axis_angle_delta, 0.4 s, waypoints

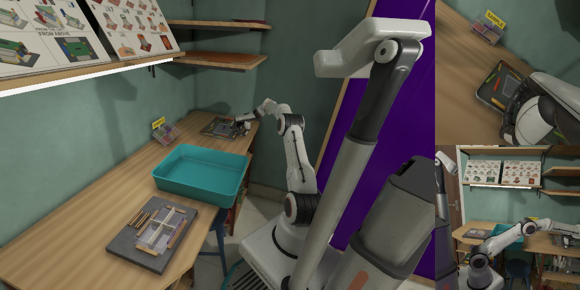R 771 -304 8, 13 9 -99, 84 52 16, 0, tips 24 57 154, 27 76 156, 9 62 98, -14 58 87, -30 57 79. Base. Camera -177 585 652, 69 -52 -49, -58 -81 4

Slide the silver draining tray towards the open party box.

position: -1.9 4.0 -0.1; rotation: 0.00 0.00 -1.00 8.1; thumb: 0.1 0.9 -0.4; index: 0.1 -0.7 -0.4; middle: 0.0 0.0 -0.2; ring: -0.1 0.1 -0.2; little: 0.0 0.0 -0.2
base: 0.0 0.0 0.0
